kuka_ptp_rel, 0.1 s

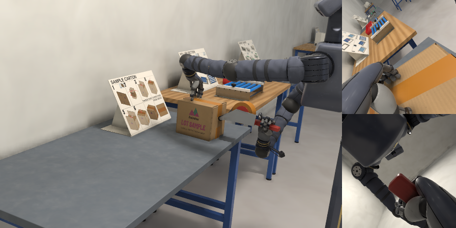R joints 34 13 -104 66 29 106 -1, 270 64 932, 1 86 50, -17 -49 85, 0, tips 14 48 119, 20 36 76, 5 35 76, -9 29 72, -30 60 90. L joints 80 2 -70 29 103 -75 -70, 669 -5 971, 0 -1 -100, 1 100 -1, 71, tips 15 -4 124, 21 -89 125, 4 -90 125, -13 -90 122, -28 -91 108. Torso joints 725. Base. Camera -221 1860 1446, 47 -84 -27, -86 -50 7

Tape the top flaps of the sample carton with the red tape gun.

R: PTP_REL {A1 -0.34, A2 1.65, A3 0.21, A4 4.51, A5 1.58, A6 -2.71, A7 0.27}
L: PTP_REL {A1 0.00, A2 -0.04, A3 0.03, A4 -0.16, A5 0.03, A6 -0.03, A7 -0.12}
L: GRIP(70.3)
